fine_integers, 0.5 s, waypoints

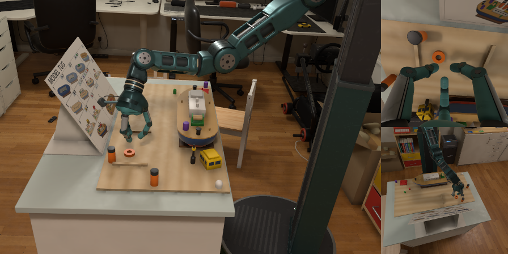R 536 352 74, -1 0 -100, -11 -99 0, 28, tips 0 -22 152, 19 11 152, -19 11 152. Base. Camera 105 1292 716, 21 -84 -51, -96 -28 6
53641,35153,7402,31337,-1692,-143,2784,0,-2247,15200,1908,1102,15197,-1919,1108,15224,0,0,0

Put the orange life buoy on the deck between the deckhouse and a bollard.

54025,35266,6402,31430,-1637,-48,2763,0,-2547,15200,1709,1002,15197,-1719,1008,15224,1,0,10
